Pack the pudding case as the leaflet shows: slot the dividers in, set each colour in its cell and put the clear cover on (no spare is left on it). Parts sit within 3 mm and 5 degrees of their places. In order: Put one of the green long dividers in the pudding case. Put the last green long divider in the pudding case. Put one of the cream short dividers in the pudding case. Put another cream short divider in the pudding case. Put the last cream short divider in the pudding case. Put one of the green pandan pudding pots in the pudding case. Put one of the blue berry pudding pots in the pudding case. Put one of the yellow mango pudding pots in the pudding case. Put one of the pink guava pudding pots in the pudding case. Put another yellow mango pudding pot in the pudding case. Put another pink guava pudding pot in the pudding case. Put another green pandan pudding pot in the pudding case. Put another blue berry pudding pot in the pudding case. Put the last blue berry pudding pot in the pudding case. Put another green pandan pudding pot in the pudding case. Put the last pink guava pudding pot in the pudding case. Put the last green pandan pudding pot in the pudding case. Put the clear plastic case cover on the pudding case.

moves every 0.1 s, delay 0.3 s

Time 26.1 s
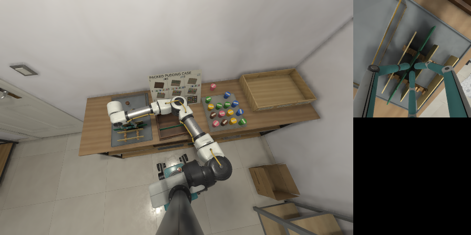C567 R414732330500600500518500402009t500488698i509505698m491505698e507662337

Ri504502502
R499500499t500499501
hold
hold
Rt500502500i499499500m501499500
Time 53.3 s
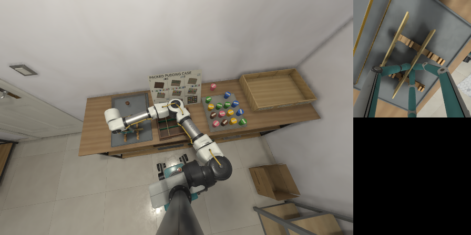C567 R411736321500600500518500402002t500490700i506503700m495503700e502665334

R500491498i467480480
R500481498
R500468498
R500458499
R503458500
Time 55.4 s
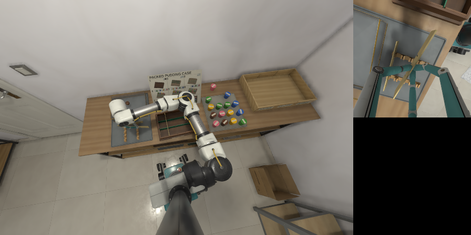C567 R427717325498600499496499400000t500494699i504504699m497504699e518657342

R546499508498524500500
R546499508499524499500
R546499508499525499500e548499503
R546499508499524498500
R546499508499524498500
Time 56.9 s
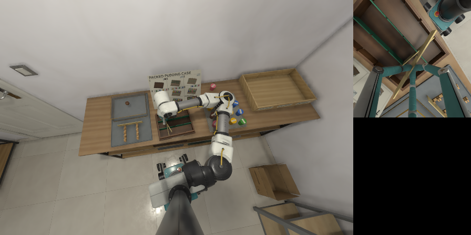C567 R483718337497600497413495452000t500494699i504504699m497504699e575660344

R519515503500510499500e523505490
R508513500
hold
R500502499500501500500
hold
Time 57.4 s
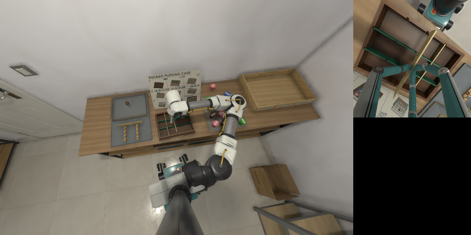C567 R496720340497600497403496475000t500494699i504504699m497504699e589661339

hold
hold
R498501499
R498504498
R498506498
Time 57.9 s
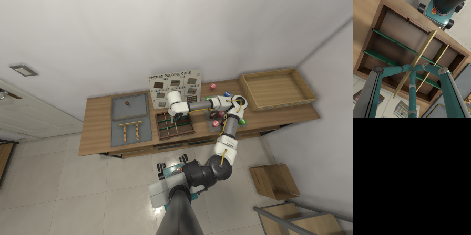C567 R498723340497600497402497478000t500494699i504504699m497504699e590661338

R499506498
R499506499
R499505499
R499504500
R499502500
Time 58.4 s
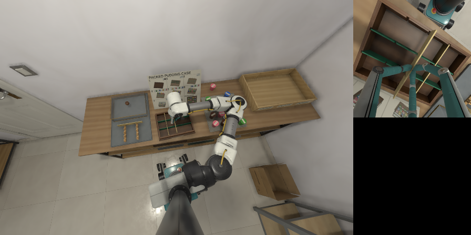C567 R498725340497600497402496478000t500494699i504504699m497504699e590662338

R499504500
R499506499
R500506498
R500504498
hold
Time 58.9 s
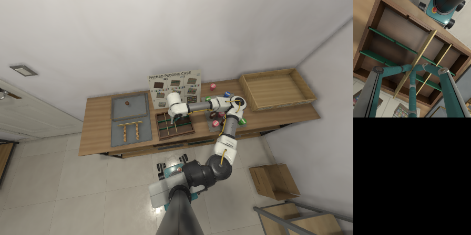C567 R497727340497600497402497478000t500494699i504504699m497504699e590663338

hold
hold
R499503498501500500500
R499508498502500501500
R499512497503500501500
R500513498503500501500
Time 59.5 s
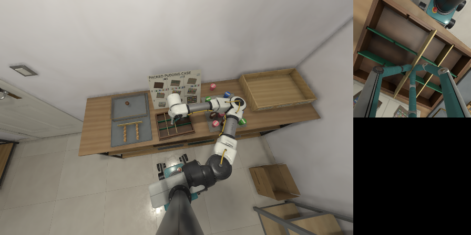C567 R498729340497600497402497478000t500494699i504504699m497504699e591665338

R500512498
R500510498502500500500
hold
hold
hold
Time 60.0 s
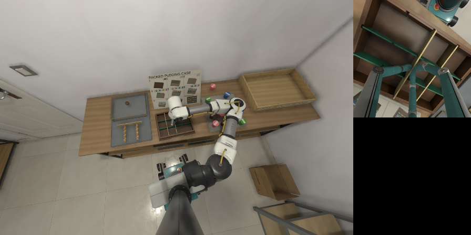C567 R498733340496600500403496478000t500494699i504504699m497504699e591667337

hold
Rt500515494i483489491m518489491
R499498499t500500499i500500501m500500501
R499497499t500499500i501500500m499500500
R499495499t500499500i501500500m499500500
R499487499t500499500i501500499m499500499
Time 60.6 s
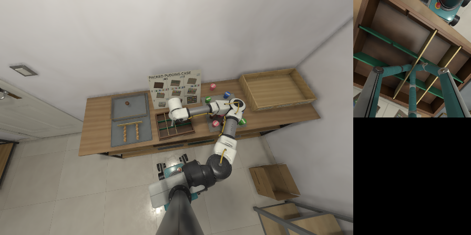C567 R498735340496600501403496478000t500494699i504504699m497504699e591668337

R498476499500501499500t500498499i502501499m498501499
R491466499500504499500t500492500i507504500m492504500
R481462499499509499500t500492500i507503500m492504500
R468471499499516499500t500496500i506502500m494502500e468484515
R458482498499521498500
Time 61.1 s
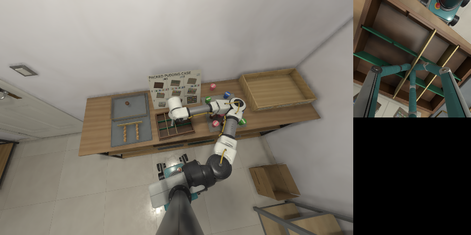C567 R498733340496600501402496478004t500490699i506505699m494505700e591667337

R452492498499524498500m499500500
R450497498500524498500t500500501
R449498498500525499500
R450498498500525499500
R450498498500525500500
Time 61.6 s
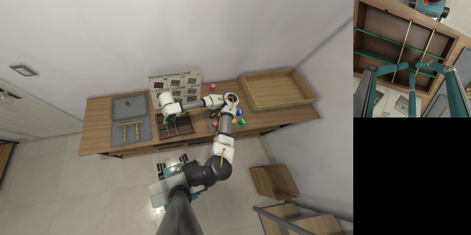C567 R486722340498600500400498499020t500483699i514508699m486509699e577661343

R450498498500525500500
R450498498501525500500
R450498498501525500500
R450499498501525500500e454497499
R450499498500525501500e455496497
